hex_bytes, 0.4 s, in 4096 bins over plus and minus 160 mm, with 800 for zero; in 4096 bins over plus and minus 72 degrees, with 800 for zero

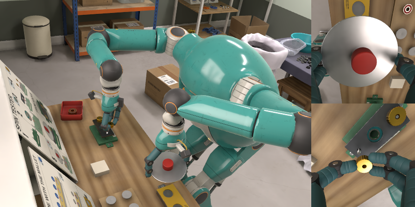R -94 729 892, 0 100 0, 25 0 97, 15, tips 0 -17 129, 12 16 131, -12 16 131. L 100 670 650, 0 100 0, -89 0 -46, 93, tips 0 58 145, 12 -54 147, -12 -51 147. Base. Camera 797, 6 56 82, 99 -10 0

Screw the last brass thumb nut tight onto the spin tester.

85D7B88887FC8036C3FE180080080080080080080080080080080080080080080061D800800800800800800800800800800800800
